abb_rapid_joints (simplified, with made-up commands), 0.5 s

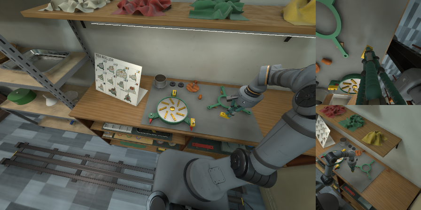R joints 68 -59 12 110 -19 67 8, 430 -195 111, 0 -1 -100, -57 -82 1, 9. Torso joints 691. Base. Camera 12 182 676, 58 11 -81, 18 -98 0
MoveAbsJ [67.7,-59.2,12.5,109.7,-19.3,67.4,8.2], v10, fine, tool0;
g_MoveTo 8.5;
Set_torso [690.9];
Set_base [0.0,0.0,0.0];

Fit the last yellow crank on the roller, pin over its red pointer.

MoveAbsJ [61.4,-75.0,6.5,117.3,-18.4,66.3,48.6], v300, fine, tool0;
g_MoveTo 0.0;
